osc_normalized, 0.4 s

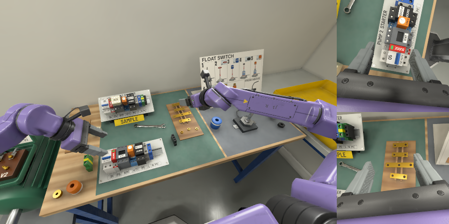R 554 -246 179, 75 15 -64, 20 -98 0, 78. L 444 140 148, 3 -52 -85, -100 -4 -1, 70. Base. Camera 127 -22 585, 67 -19 -72, -28 -96 0

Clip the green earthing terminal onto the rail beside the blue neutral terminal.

[0.000, 0.000, 0.000, 0.000, 0.000, 0.000, -0.66, 0.036, 0.403, -0.297, -0.072, 0.002, 0.024, -0.49, 0.000, 0.000, 0.000]
